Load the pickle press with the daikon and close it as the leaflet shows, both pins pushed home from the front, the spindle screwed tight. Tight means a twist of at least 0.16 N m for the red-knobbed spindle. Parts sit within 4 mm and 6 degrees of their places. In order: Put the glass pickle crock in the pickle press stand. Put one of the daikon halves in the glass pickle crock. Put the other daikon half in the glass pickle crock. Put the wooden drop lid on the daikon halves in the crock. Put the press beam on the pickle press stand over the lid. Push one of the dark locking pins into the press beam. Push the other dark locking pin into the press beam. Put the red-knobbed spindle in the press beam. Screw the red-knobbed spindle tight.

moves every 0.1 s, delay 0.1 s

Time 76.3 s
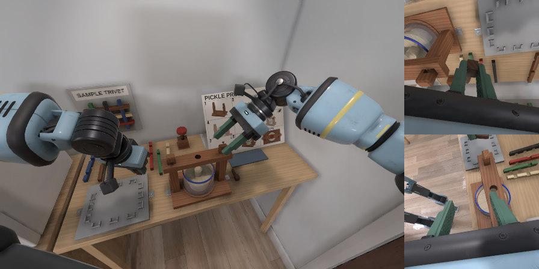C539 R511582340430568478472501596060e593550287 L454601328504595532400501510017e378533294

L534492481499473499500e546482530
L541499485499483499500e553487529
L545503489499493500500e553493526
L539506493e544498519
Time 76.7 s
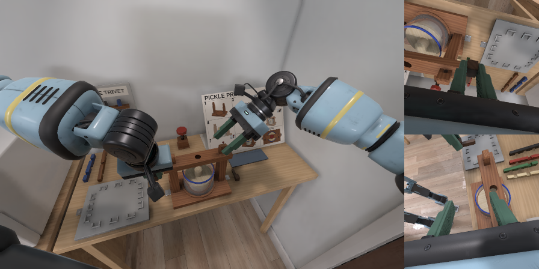C539 R511582340430568478472501596060e593550287 L469597320492595530404501474017e398526307

L528506497500500499500
L514505499
hold
hold
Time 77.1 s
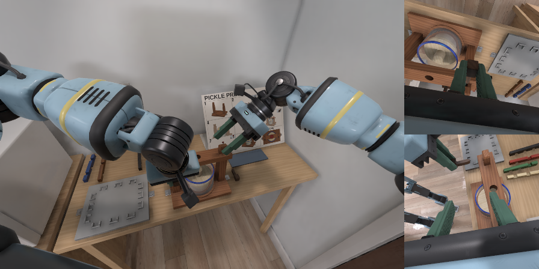C539 R511583340430568478472501596060e593550287 L481600318492595529404500472017e412526314

hold
L496505509501500501500
L492509517
L492509518501500501500
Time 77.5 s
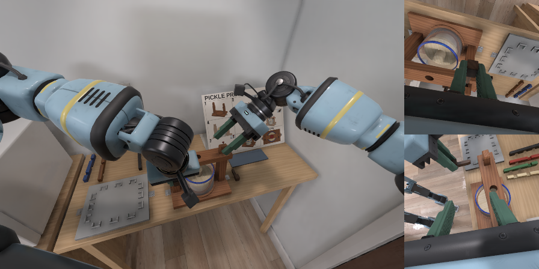C539 R511583340430568478472501596060e593550287 L481600320492595530404500472017e412526314

L494506514
L497504507
hold
hold
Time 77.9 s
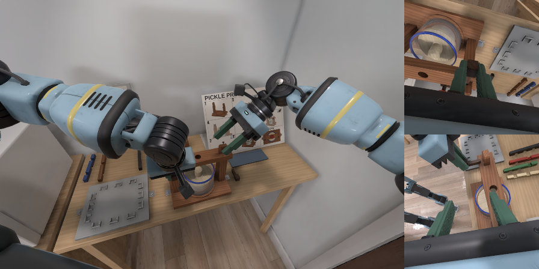C539 R511583340430568478472501596060e593550287 L478603325491595530404500472017e409529313

hold
L500500501499500500500
L500501503498500500500
L500501505
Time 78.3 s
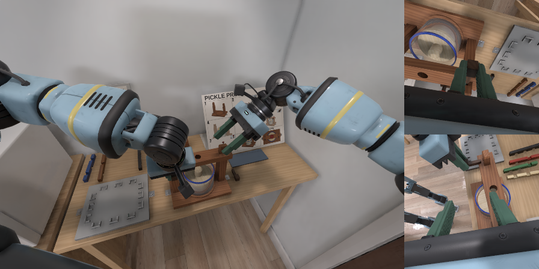C539 R511583340430568478472501596060e593550287 L478604326491595530404500472017e409529313

L499501505499501500500
L498501505
L498501506501500500500
L498502507503500500500
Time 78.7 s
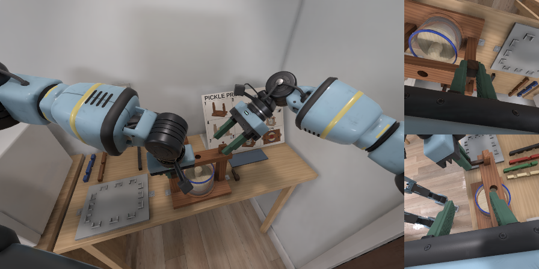C539 R511583340430568478472501596060e593550287 L478604328491595529404499473017e409529313

L498501507504500501500
L498501507
L499500506
L498500505e499497499
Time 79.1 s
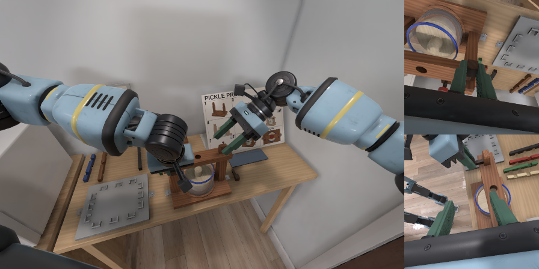C539 R511583340430568478472501596060e593550287 L477604331490594533404499473017e408529313

L499499505498500499500
L499498504496500498500
L499498504497500499500
L499499505
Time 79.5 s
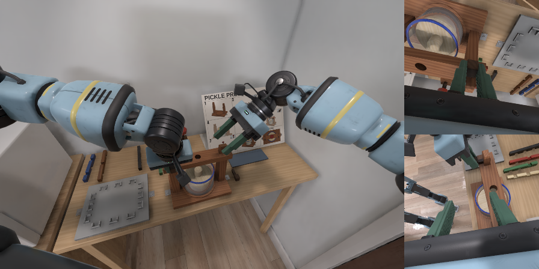C539 R511582340430568478472501596060e593550287 L476603332492595529404500473017e407529312

L499499506
L498500508
L498500509
L497500510
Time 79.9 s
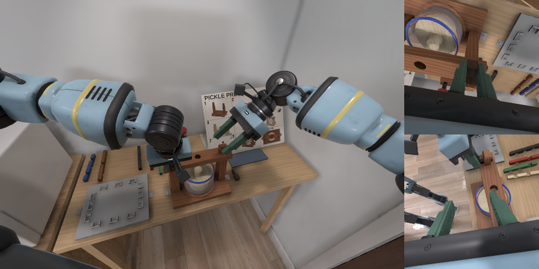C539 R511582340430568479472501596060e593550288 L476603334491595528404499473017e407529313

L497500510
L497500510
L497500510
hold
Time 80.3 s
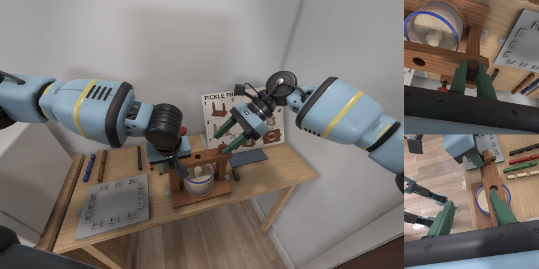C539 R511582340430568479472501596060e593550287 L475604336491595529404499473017e406529312

L500500501
hold
hold
hold
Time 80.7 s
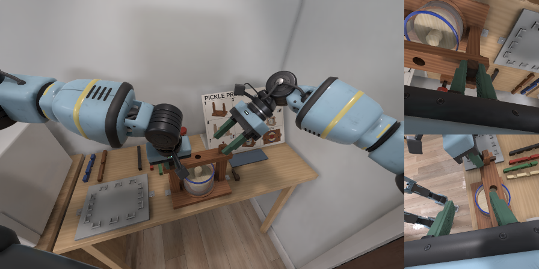C539 R511582340430568478472501596060e593550287 L475604336491595529404499473017e406530312

hold
hold
L500500501500500500513
hold
hold
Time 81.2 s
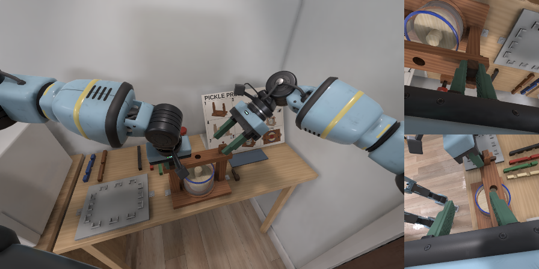C539 R511582340430568478472501596060e593550287 L475604336491595529404499473019e406530312

hold
R503500499500502499500 L500496498
R511501497500508496500 L501486493
R520504494499515494473 L503474488
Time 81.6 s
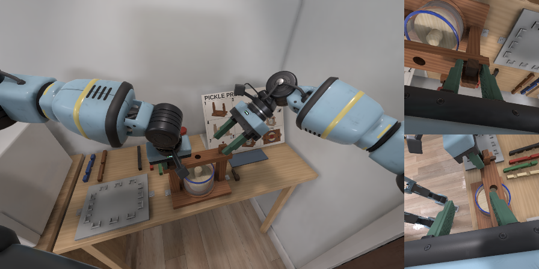C539 R512582340430568479473502596060e594550287 L475603336491595529404499473030e406529312

R528510492499522493500 L504466487
R531518494499527492500 L504465490e500480494
R527526499500530493500 L502469494
R521533505500530494500 L500477498
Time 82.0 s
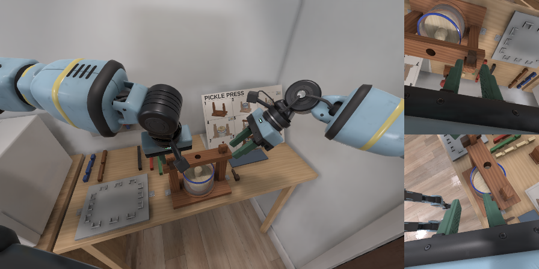C539 R523587338435576500504504600033e609547279 L477590332491595529404500473030e405523310

R514538511501530496500 L500490500
R510538514502531497500
R508536513502529499500e500497501
R508534512503528500500e497502503
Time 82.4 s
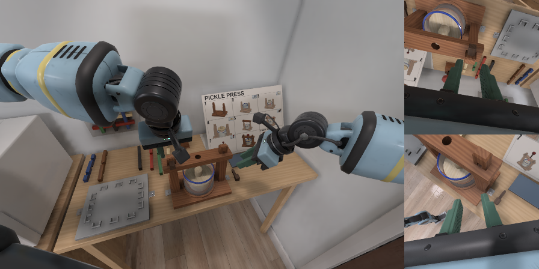C539 R530603342448581529549501587033e615547274 L477584331491595529404499473030e406520309

R508533512504527501500
R507532513505527503500
R507534513506528504500
R508533514508528505500
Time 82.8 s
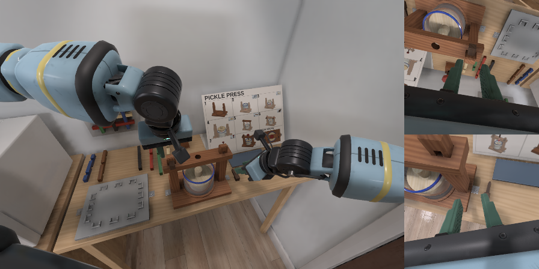C539 R533618347463578551580498560033e614552275 L477584331491595529404499473030e406520309

R507527512507524505500e492541497
R506520508505517504500e492529498
R504511505504510502500e495517498
R502505502
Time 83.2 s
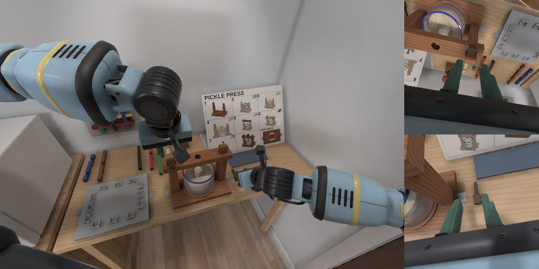C539 R536630351479571568596500530033e610569274 L477583331491595529404499473030e405520309

hold
hold
R499512504
R499523509
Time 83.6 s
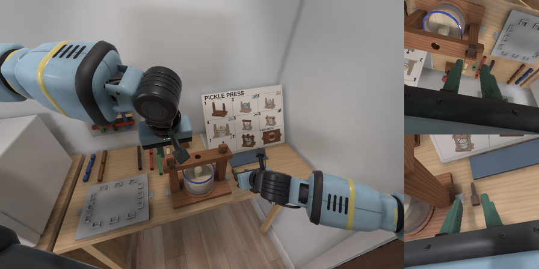C539 R536632352481569570597500526033e610571273 L477584331491595529404499473030e405520309

R499527510
R498524509
R499521507
R499516505e492506503
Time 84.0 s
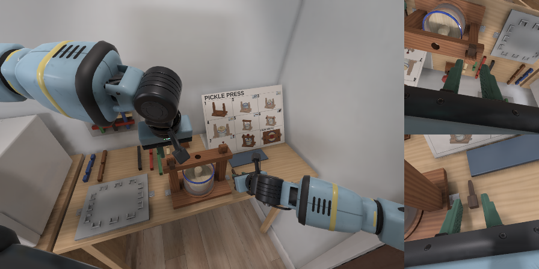C539 R536642355481570569597500526033e605577274 L477584331491595529404499473030e405520309

R500509502
hold
hold
R500500500500500500468
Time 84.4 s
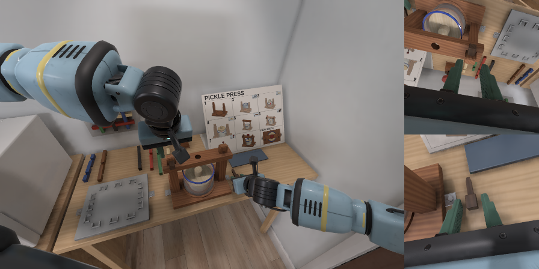C539 R535647357481569570597500526033e603579275 L477583331491595529404499473030e405520309

hold
hold
hold
R500498500
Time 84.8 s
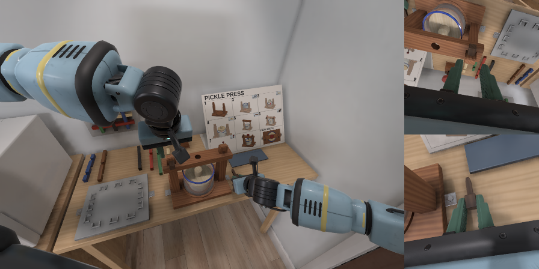C539 R535647357481569570597500526017e603579275 L477583331491595529404499473030e405520309

R500488500
R500478500
R500475499
R500477500
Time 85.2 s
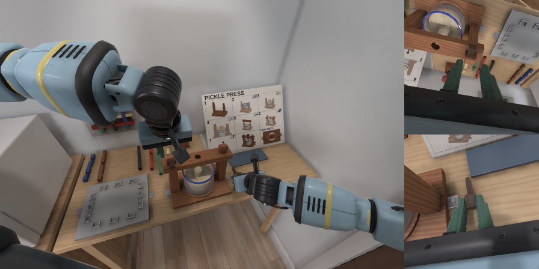C539 R535642357481569570597500526017e604576275 L477583331491595529404499473030e405520309

R500487500
R500496500
hold
hold
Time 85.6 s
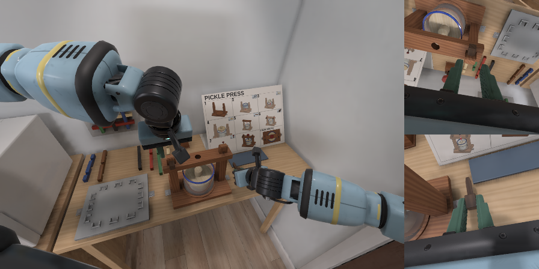C539 R535636356481569569597500526017e606573275 L477584331491595529404499473030e405520309

R500487500e502489503
R500473500
R500461500
R500454499
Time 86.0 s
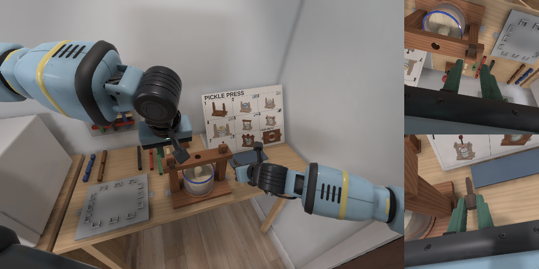C539 R535628357481569570597500526017e607569276 L477583331491595529404499473030e405520309

R500449499e506468503
R500449500e504466503
R500449500
R499452498
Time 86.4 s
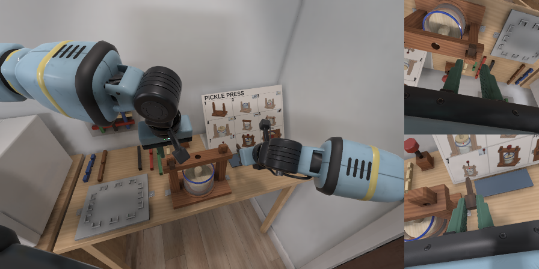C539 R536603357481569570597500526017e611554277 L477584331491595529404499473030e406520309

R495458493
R490467486e500479501
R483482476
R479497468
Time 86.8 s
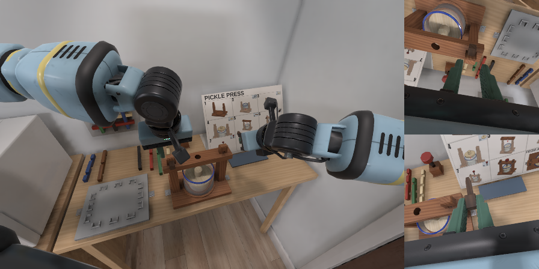C539 R532588352481569570597500526017e611546276 L477584331491595529404499473030e405520309

R479514468
R481525472
R486527480e493514504
R492521488500499500500
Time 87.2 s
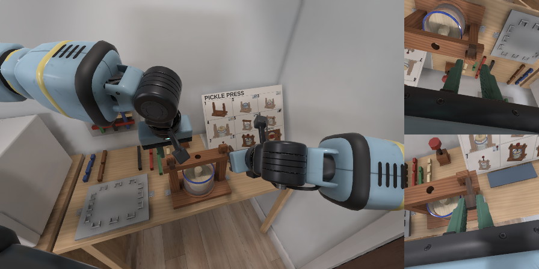C539 R524595339481569569597500526017e609550278 L477584331491595529404499473030e405520309

R496512494
hold
hold
hold
R500501502
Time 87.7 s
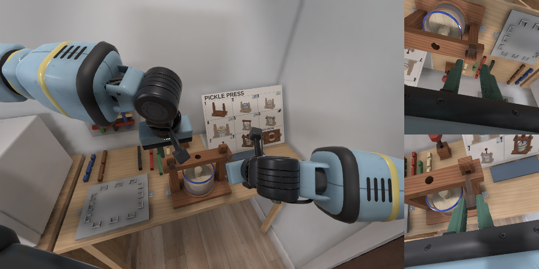C539 R522600336481569569596500527017e608553279 L477584331491595529404499473030e406520309

R500503503499500500500
R500504504
R500504504
R499504504
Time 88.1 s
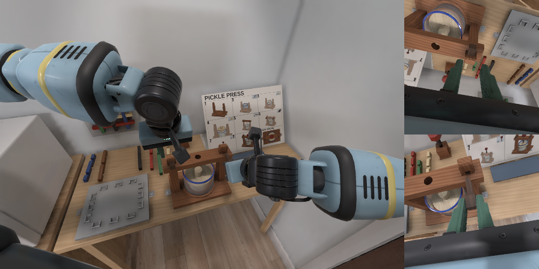C539 R522601338481570569596500527017e607554279 L477584331491595529404499473030e406520309

R499504504499499500500
R499504504
R499504504
R499503504
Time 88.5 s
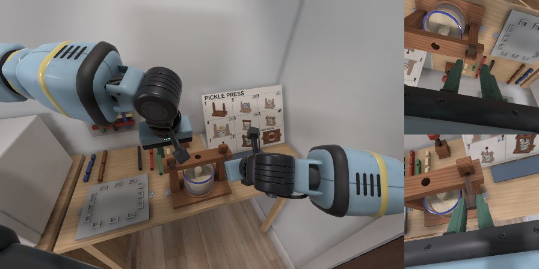C539 R522603339480571568596501528017e607554279 L477584331491595529404499473030e406520309

R499502504499500500500
R499501505
R499501506
R499501506
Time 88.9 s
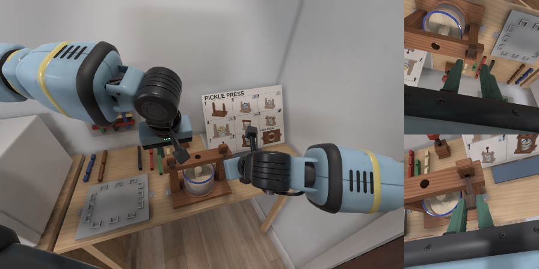C539 R521604341480571567596501528017e606555280 L477584331491595529404499473030e406520309

R499501506501500500500
R498501506503500501500
R498501506504500501500
R498500506503500501500
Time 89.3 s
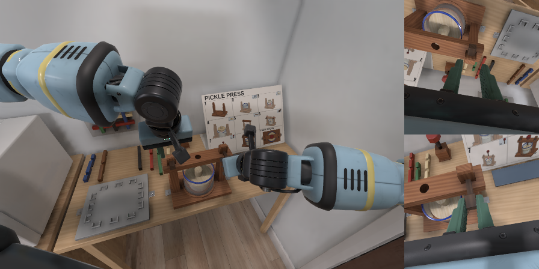C539 R521604344479569569596501528017e605556280 L477584331491595529404499473030e406520309

R498500506
R498500506
R499500505499500499500
R499499505497500499500
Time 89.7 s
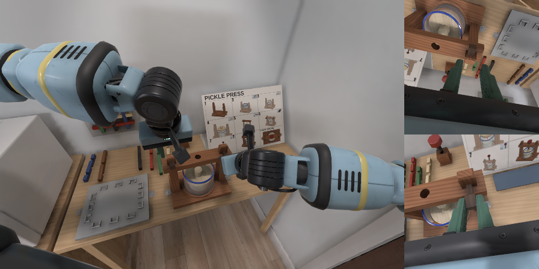C539 R520604346479568571596501528017e604557281 L477584331491595529404499473030e406520309

R499498504496500499500e496490504
R499498504
R499499505
R499500506
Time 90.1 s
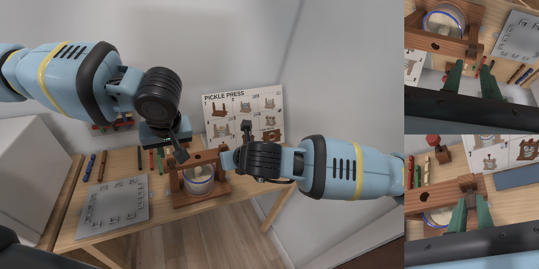C539 R519603348480571568596501528017e602554282 L477584331491595529404499473030e406520309

R499500506
R499500506
R499500506
R499500505
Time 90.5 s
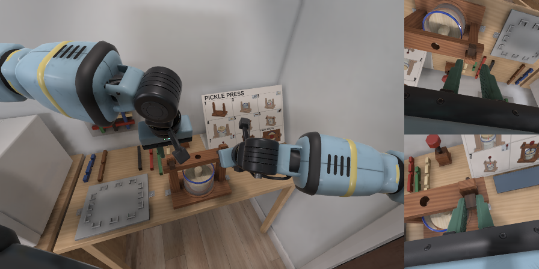C539 R519604351480571568596501528017e601554283 L477584331491595529404499473030e406520309

R499500505
R499500507
R500501501500500500500
hold
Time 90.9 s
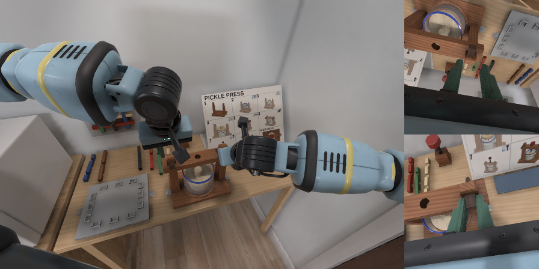C539 R518604352480571567596501528017e600554284 L477584331491595529404499473030e405520310

hold
hold
hold
hold
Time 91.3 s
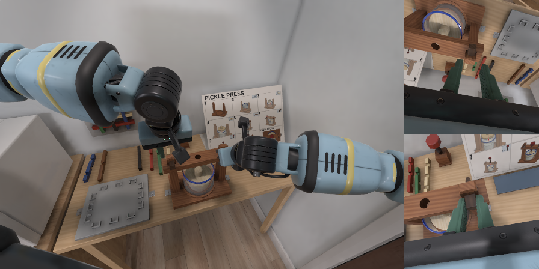C539 R519604351480571567596501528017e600554284 L477584331491595529404499473030e405520309

R500500501
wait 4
R500500501500500500513
hold
hold
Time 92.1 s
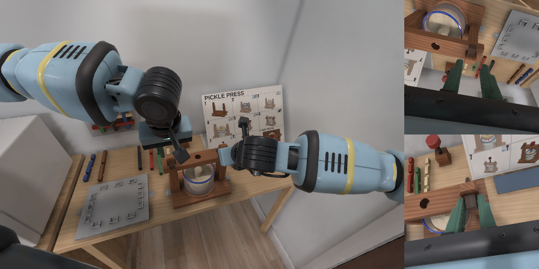C539 R519603351480571567596501528028e601554283 L477584331491595529404499473030e406520309

hold
R501495496 L499503506
R503485491501500500500 L498508518
R510478487 L496514531500500500540
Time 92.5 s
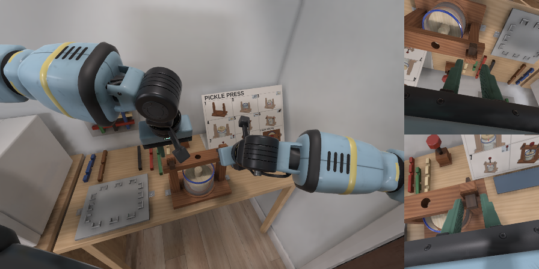C539 R519602350480571567596501528030e601554283 L477585333491595529404499473030e405520309

R520479485 L494519542
R527485486 L495519543501496497500e500513504
R528493490 L497515534504489491500
R521498494 L499510525505482486500
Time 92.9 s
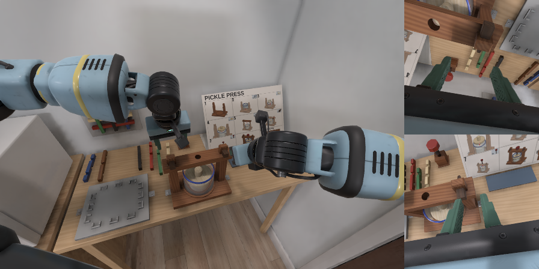C539 R528594345480570568596501528030e610550278 L475592350493595529405503468070e406526311

R509501497 L499509523505478481500
R502500499 L500509524505476479500
L499510525504475478500
L500509524502475477500e485515495
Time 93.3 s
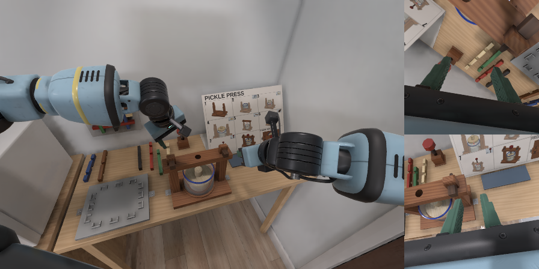C539 R532594343479570568596501528030e615549274 L475597361509593536426530440070e401533310

Re499496501 L500509523501476477500e487515495
L500509524500477476500e489517496
L499509524498477476500
L499510523496478476500
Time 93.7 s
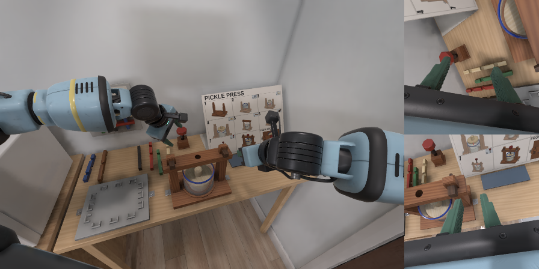C539 R532594343480570568596501528030e614548274 L474601371526586543468550419070e395540308

L500508524496479475500
L500509523495479474500
L500509523493480474500e496516497
L499508523492481474500
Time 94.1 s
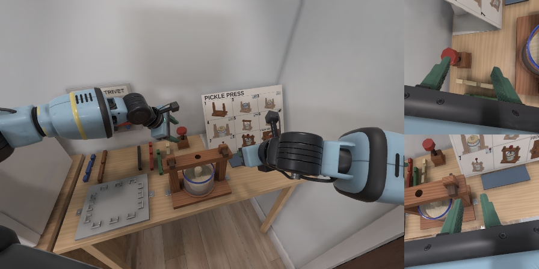C539 R532594343480570568596501528030e614548274 L474605381543577548515546412070e392549307

L499507523491482474500
L499509522490483474500
L500508522489484474500
L499509524490487478500
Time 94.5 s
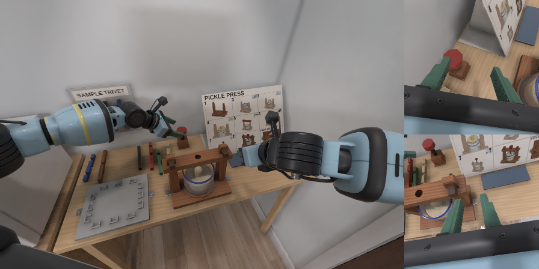C539 R532594343480570568596501528030e614548274 L474608391557564551553518417070e392556306

L498511529493492486500
L497513530497496493500
L497513526
L497510519500500500500
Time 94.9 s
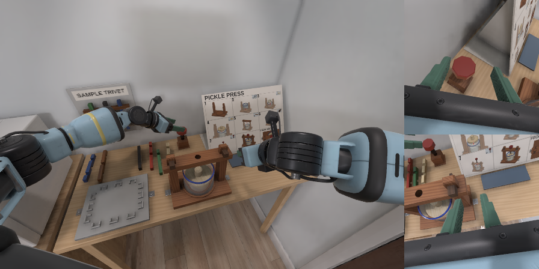C539 R532594343480571568596501528030e614548274 L473613404563557552563500423070e400566309

L499504509
hold
hold
hold
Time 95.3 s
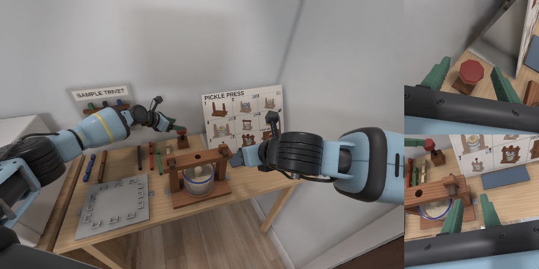C539 R532594343480570568596501528030e614548274 L473615408564557552563500422070e405569311

L504509501
L508517502500501500500
L509519502
L507516502
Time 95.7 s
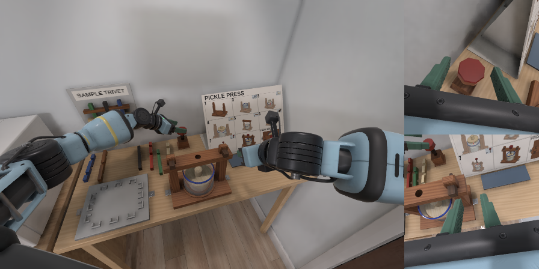C539 R532594343480571568596501528030e614548274 L475620408564557551563500422070e409572311

L505515502
L503513502
L502507501
hold
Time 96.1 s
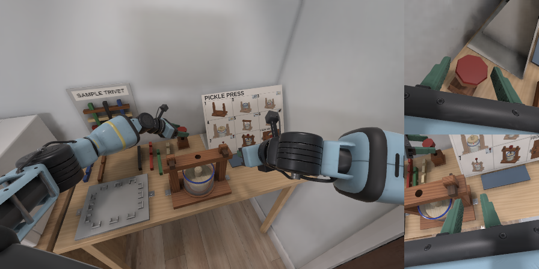C539 R532594343480571568596501528030e614548274 L477625409564557551563500422070e413575311

hold
L500500500500500500472
hold
hold
hold
